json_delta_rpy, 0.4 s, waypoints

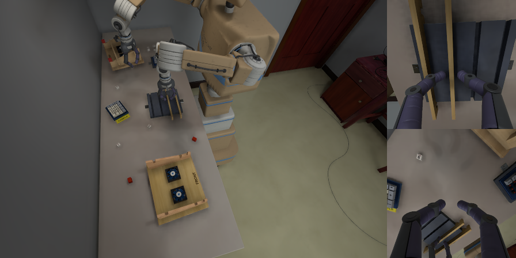R 475 -163 162, -1 -4 -100, -72 -69 3, 21, tips 0 -19 146, 0 18 147. L 325 36 46, -1 0 -100, 100 -1 -1, 21, tips 0 19 145, 0 -18 146. Base. Camera 392 740 841, -17 -50 -85, -97 26 4

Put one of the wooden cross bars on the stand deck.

{"right": {"grip": 0.16, "thumb": {"thumb_x": 0.0, "thumb_y": 0.0, "thumb_z": -0.4}, "index": {"index_x": 0.0, "index_y": 0.5, "index_z": -0.4}}, "left": {"position": {"x": -0.5, "y": -0.5, "z": -11.1}, "rotation": {"roll": -0.1, "pitch": -0.1, "yaw": 0.0}, "thumb": {"thumb_x": 0.0, "thumb_y": -0.2, "thumb_z": 0.1}, "index": {"index_x": 0.0, "index_y": 0.1, "index_z": 0.0}}, "base": {"forward": 0.0, "left": -0.2, "turn_left": 0.0}}
